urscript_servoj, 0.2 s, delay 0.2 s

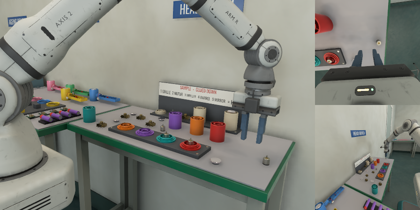R joints 40 41 86 0 54 -40, 525 -389 72, -1 1 -100, 0 -100 -1, 30. Torso joints 418. Camera -137 -569 315, 77 59 -24, 61 -79 2
servoj([0.6970, 0.7115, 1.4992, -0.0016, 0.9432, -0.6997])
rq_move(185)
set_torso([0.418])

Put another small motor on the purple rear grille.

servoj([0.7358, 0.8118, 1.3485, -0.0046, 0.9893, -0.7365])
